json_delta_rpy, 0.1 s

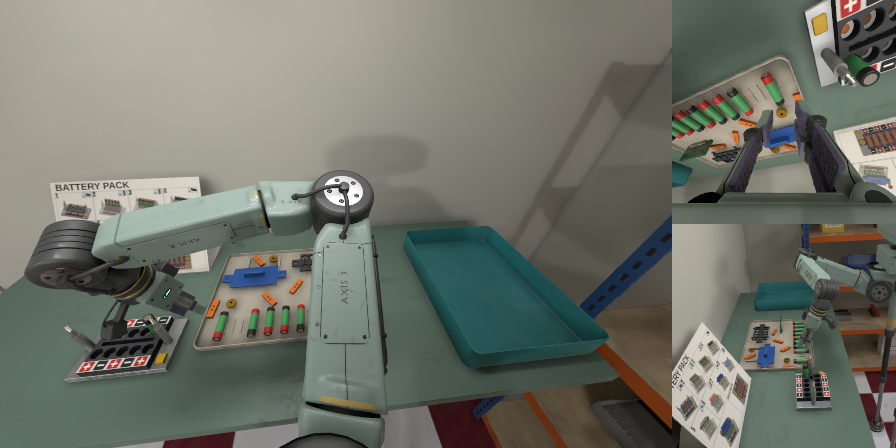R 582 268 123, 32 -13 -94, 41 91 1, 28. Base. Camera 243 -10 560, 81 -10 -58, -12 -99 0

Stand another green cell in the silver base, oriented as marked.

{"arm": {"position": {"x": -0.4, "y": -9.3, "z": -7.1}, "rotation": {"roll": -0.4, "pitch": -1.9, "yaw": 7.2}}}
